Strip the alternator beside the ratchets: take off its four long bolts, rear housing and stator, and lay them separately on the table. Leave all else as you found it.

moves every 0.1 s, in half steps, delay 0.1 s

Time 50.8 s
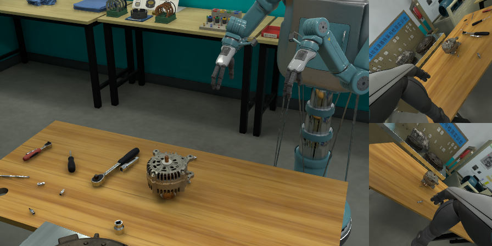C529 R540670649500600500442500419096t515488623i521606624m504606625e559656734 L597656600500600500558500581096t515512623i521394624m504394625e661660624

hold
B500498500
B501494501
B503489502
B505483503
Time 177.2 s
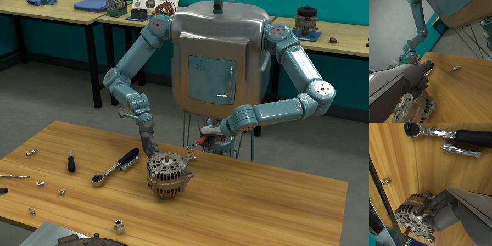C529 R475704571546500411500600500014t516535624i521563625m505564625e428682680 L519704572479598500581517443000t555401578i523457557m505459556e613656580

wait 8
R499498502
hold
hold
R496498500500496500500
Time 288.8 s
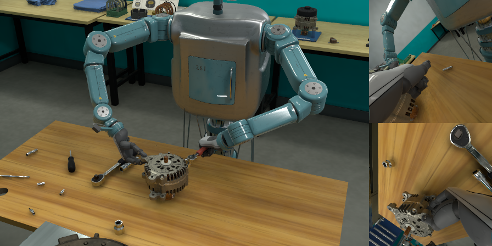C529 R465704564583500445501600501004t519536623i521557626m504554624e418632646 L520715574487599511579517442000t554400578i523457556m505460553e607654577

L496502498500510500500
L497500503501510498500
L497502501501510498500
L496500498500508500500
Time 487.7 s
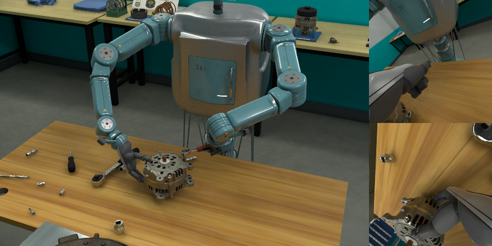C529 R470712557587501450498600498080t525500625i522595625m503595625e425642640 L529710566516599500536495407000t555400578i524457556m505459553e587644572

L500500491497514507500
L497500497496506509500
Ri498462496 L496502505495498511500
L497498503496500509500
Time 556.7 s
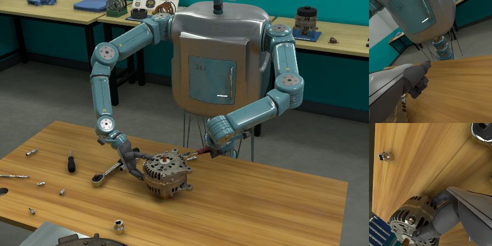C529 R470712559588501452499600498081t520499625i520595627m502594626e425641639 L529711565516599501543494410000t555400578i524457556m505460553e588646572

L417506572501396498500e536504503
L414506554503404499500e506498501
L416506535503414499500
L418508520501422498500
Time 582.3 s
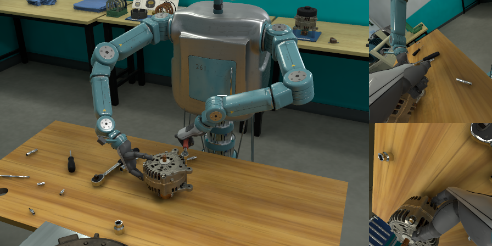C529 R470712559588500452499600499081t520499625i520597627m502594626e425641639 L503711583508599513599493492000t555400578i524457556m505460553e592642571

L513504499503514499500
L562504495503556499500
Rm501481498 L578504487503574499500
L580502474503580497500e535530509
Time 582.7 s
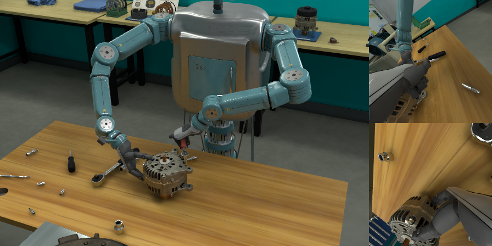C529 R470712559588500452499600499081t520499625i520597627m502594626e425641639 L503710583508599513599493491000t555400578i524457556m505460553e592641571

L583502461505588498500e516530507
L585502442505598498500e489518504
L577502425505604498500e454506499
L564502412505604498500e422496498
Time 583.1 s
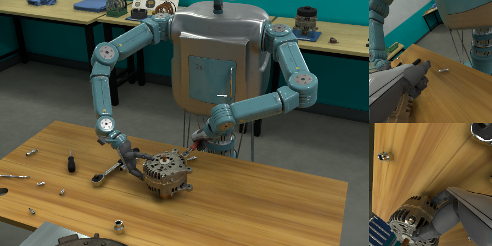C529 R470712559588500452499600499081t520499625i520597627m503594626e425641639 L521710576514599506576493435000t555400578i524457556m505460553e596646573

L544502412506594496500e403492502
L525502426506576496500e400492508
L507504475503528497500
L491502531502472496500
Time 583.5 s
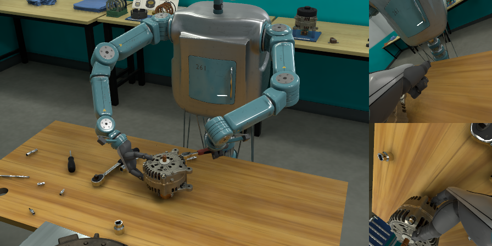C529 R470712559588500452499600499081t520499625i520597627m503594626e425641639 L531710558516599498521495402000t555400578i524457556m505460553e580644573

L472502571502430496500
L455504585501410498500e582508502
L436504583501400498500e566502504
L419506573501396498500e537498501
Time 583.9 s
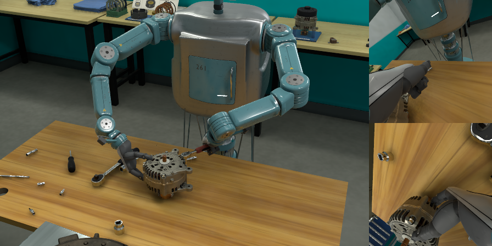C529 R470712559588500452499600499081t521499625i520597627m503594626e425641639 L526710570516599503557493418000t555400578i524457556m505460553e592646572

L414506555501402498500e507496499
L418504536503414499500e484490497
L421506519502422501500
L424508508500428500500
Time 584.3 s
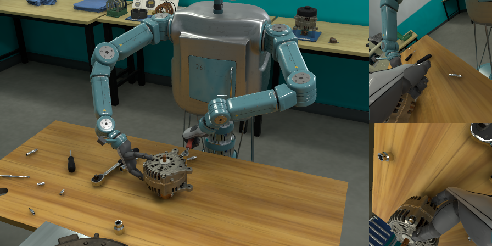C529 R470712559588500452499600499081t521499625i520597627m503594626e425641639 L509710582511599511596493474000t555400578i524457556m505460553e595644572

Rm500481498 L445506501501448498500
L498508499501498498500
L550506496503546499500
L576506488503570499500
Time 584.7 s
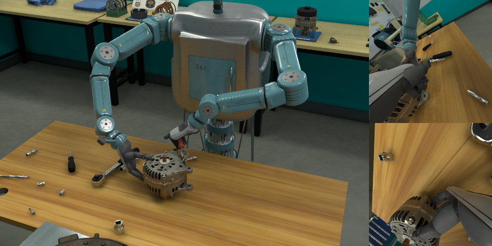C529 R470712559588500452499600499081t521499625i520596627m503594626e425641639 L499710584506599514600493506000t555400578i524457556m505460553e589643572

L580504479503578497500
L584506463503588497500e520532509
L589504444505600498500e498526505
L584504426505606498500e462512501
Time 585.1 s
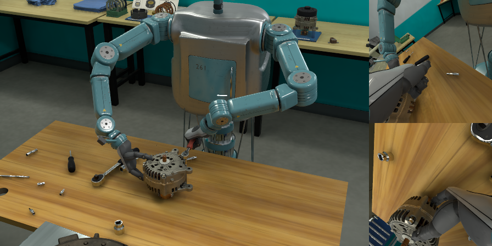C529 R470712559588500452499600499081t521499625i520596627m503594626e425641639 L515710580512599509588493454000t555400578i524457556m505460553e597645573

L567504414506606496500e426496498
L547504414506596496500e405490501
L529502421506582496500
L509504465503538497500
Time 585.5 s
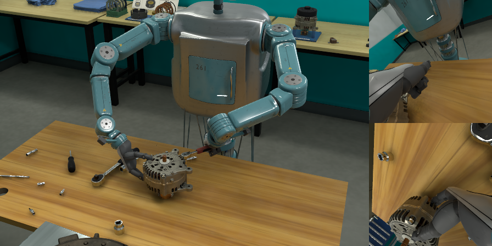C529 R470712559588500452499600499081t520499625i520597627m503594626e425641639 L530710563515599500536494407000t555400578i524457556m505460553e586645572

L493502521502482496500
L478502563500438496500
L459504582500414496500e583508500
L437504586499400497500e571504503
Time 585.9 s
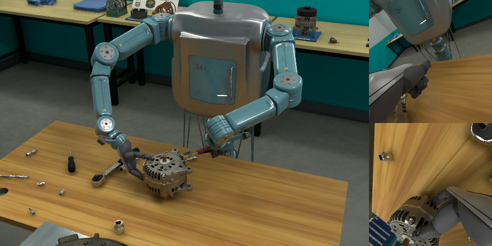C529 R470712559588500452499600499081t521499625i520597627m503594626e425641639 L529710564516599500539494408000t555400578i524457556m505460553e587646572

L422506577501396498500e545502503
L414506560503400499500e515498500
L415506538503410499500e488492497
L416506521501418498500
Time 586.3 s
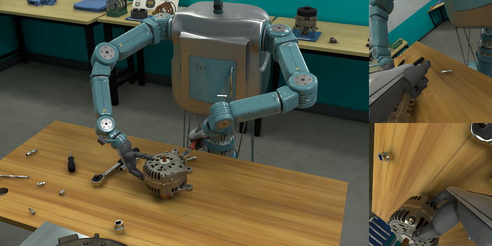C529 R470712559588500452499600499081t521499625i520597627m503594626e425641639 L514710580512599509590493457000t555400578i524457556m505460553e597646573

L422506509501426498500
L440508502500444500500
L494508499500494500500
L545508498501542498500
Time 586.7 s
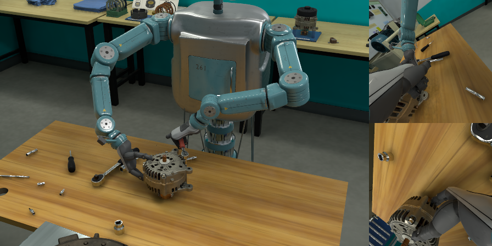C529 R470712559588500452499600499081t521499625i520596627m503594626e425641639 L498710583505599514599493508000t555400578i524457556m505460553e589644572

L575504490503568497500
L580506479503578497500
L584504463503588497500e522528510
L587504447505598498500e497526507
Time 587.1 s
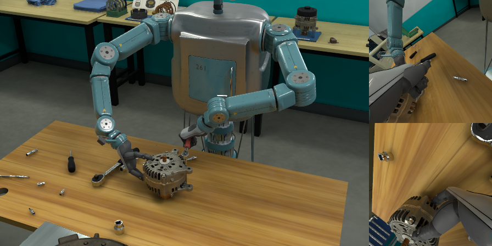C529 R470712559588500452499600499081t521499625i520597627m503594626e425641639 L510710582510599511595493470000t555400578i524457556m505460553e596644572

L584502430506604496500e465508500
L569502415506606496500e429494497
L548502412506598496500e406486499
L530502419505584498500e395484503
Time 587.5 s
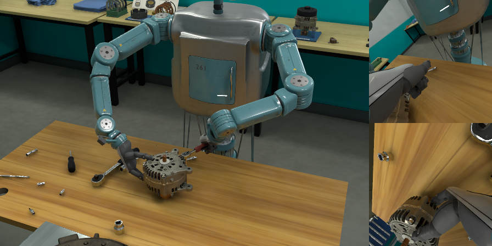C529 R470712559588500452499600499081t520499625i520597627m503594626e425641639 L527710568516599502552494415000t555400578i524457556m505460553e591647573

L515500443503558497500e413488507
L503500473504528495500
L500500491502510496500
hold
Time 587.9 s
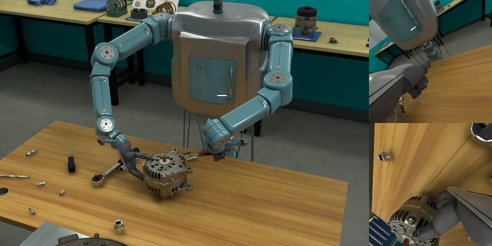C529 R470712559588500452499600499081t521499625i520597627m503594626e425641639 L531710556515599497513495401000t555400578i524457556m505460553e576644573

hold
L494500528502474496500
L485502559501444498500
L468502580501420498500e590508495
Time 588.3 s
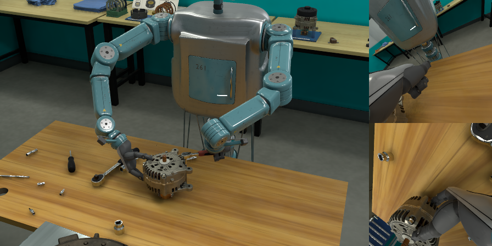C529 R470712559588500452499600499081t521499625i520596627m503594626e425641639 L531710557516599497518494402000t555400578i524457556m505460553e579644573

L450502587501406498500e581506499
L430502583501398498500e560504503
L416502570503396499500e530498502
L413504551503404499500e501492498
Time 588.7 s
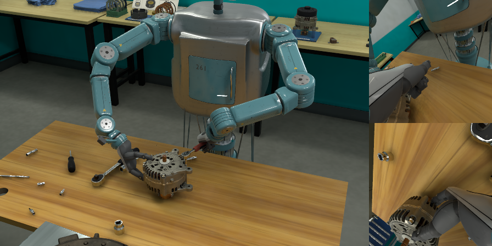C529 R470712559588500452499600499081t520499625i520597627m503594626e425641639 L521710575515599505573492433000t555400578i524456556m505460553e596646572

L417504533503416499500e480486495
L420504517503424499500e462490496
L425506506500430500500
L454506499500458500500
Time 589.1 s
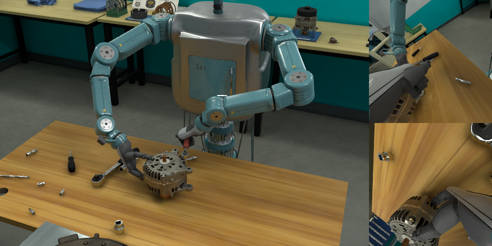C529 R470712559588500452499600499081t521499625i520597627m503594626e425641639 L504710583509599513599493490000t555400578i524456556m505460553e593643572

L509504500503508499500
L554502496503550497500
L576504486503572499500
L580502474503580499500e536524507
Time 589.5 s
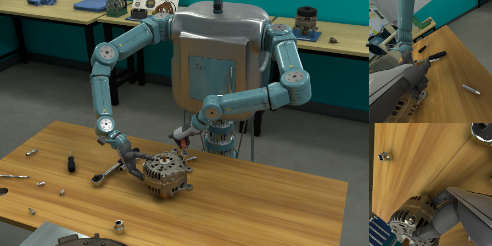C529 R470712559588500452499600499081t521499625i520597627m503594626e425641639 L503710584508599513599493493000t555400578i524456556m505460553e592643572

L586500460505590498500e518528508
L589500439506602496500e488516503
L578502423505606498500e454502499
L563500414507604499500e422494498
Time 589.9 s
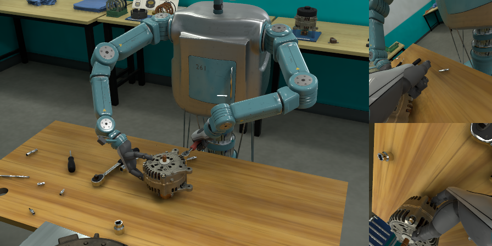C529 R470712559588500452499600499081t521499625i520597627m503594626e425641639 L521710576515599506576493436000t555400578i524457556m505460553e596646573

L543498414506594496500
Rm499481498 L525500426506576496500
L505500474503528497500
L491500529502474496500
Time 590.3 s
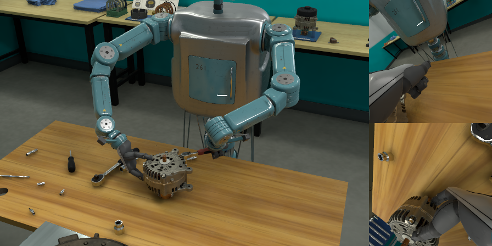C529 R470712559588500452499600499081t520499625i520596627m503594626e425641639 L531710558516599498521494402000t555400578i524457556m505460553e580645573

L473502569501432498500e579508496
L453502586501408498500e583508500
L434502584501398498500e566506504
L419504573501396498500e536500503
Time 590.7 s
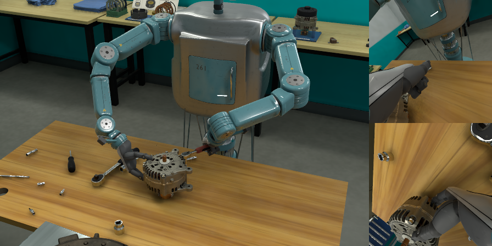C529 R470712559588500452499600499081t520499625i520597627m502594626e425641639 L526710570516599502557493418000t555400578i524457556m505460553e592646572

L414502555503402499500e507496499
L416504537503412499500e484492497
L417504520502420501500e465492495
L424504508502428501500
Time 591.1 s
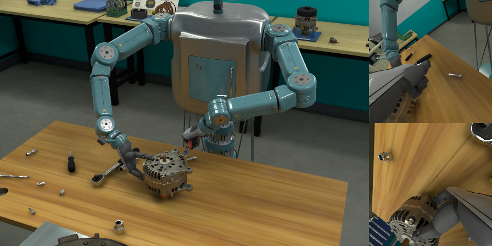C529 R470712559588500452499600498081t520499625i520597627m502594626e425641639 L509710582511599511596492474000t555400578i524457556m505460553e595645572

L449504501502452501500
L503502499503502499500
Rt507558489 L551504494503548499500
Rm500481498 L578502487503574499500
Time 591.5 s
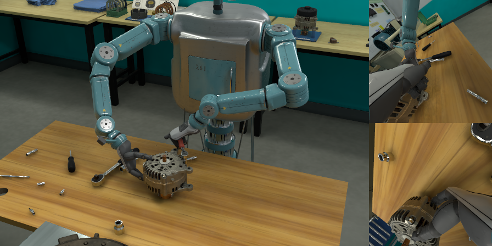C529 R470712559588500452499600498081t520499625i520596627m502594626e425641639 L499710584506599514600493505000t555400578i524457556m505460553e590644572

L583502476503582499500e536518507
L586502460505592498500e516526509
L589502439505602498500e487518505
L580502424505606498500e455502497
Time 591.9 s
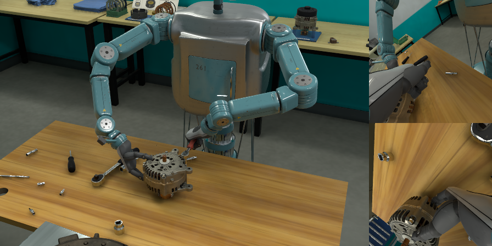C529 R470712559588500452499600499081t520499625i520597627m502594626e425641639 L516710579513599508587493451000t555400578i524457556m505460553e597647573

L564502412505604498500e423492496
L543500414506594496500e403490500
L525502426506576496500e400490508
L507502475503528497500e459496503
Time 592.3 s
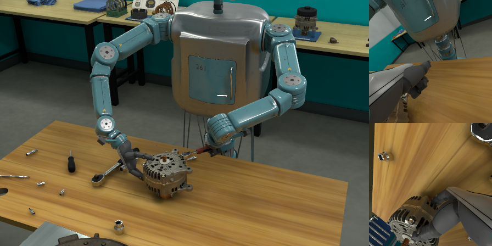C529 R470712559588500452499600499081t520499625i520597627m502594626e425641639 L530710562516599499533494406000t555400578i524457556m505460553e585646572

L491502529502474496500e530504501
L476502568502432496500e575512499
L453504586501408498500e582512502
Rm501481498 L433504586501398498500e568510504
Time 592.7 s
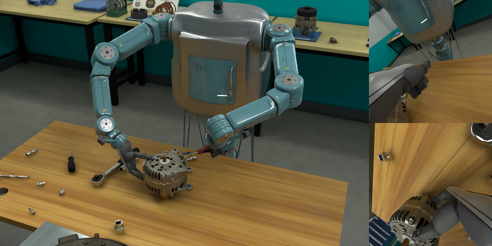C529 R470712559588500452499600499081t520499625i520597627m502594626e425641639 L529710565516599500541494409000t555400578i524457556m505460553e588646572

L421506574501396498500e538504504
L414504555503402499500e509498500
L416504537503412499500
L418506520503420499500
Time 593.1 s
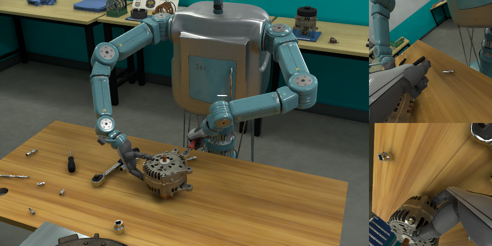C529 R470712559588500452499600499081t520499625i520597627m503594626e425641639 L513710581512599509591492460000t555400578i524457556m505460553e597646573

L424508508500428500500
L448506499500452500500
L505506498501504498500
Rt506558489 L552506497503548499500
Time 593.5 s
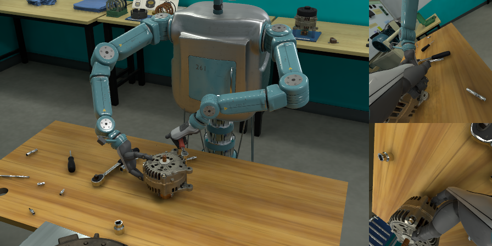C529 R470712559588500452499600499081t521499625i520596627m503594626e425641639 L498710583506599514599493508000t555400578i524457556m505460553e590646572

L577506489503572499500
L583504476503582497500
L587504462503590497500
L586504445505598498500
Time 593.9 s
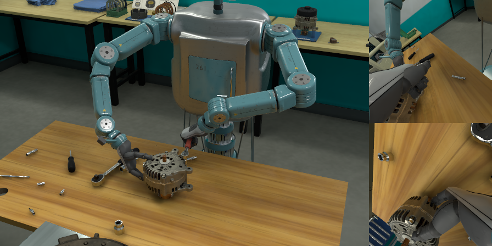C529 R470712559588500452499600499081t520499625i520597627m503594626e425641639 L511710581511599510594493466000t555400578i524457556m505460553e597645572

L579504426505604498500
L566502411506606496500e422492498
L546504413506594496500e403488500
L526504424506578496500e397490509
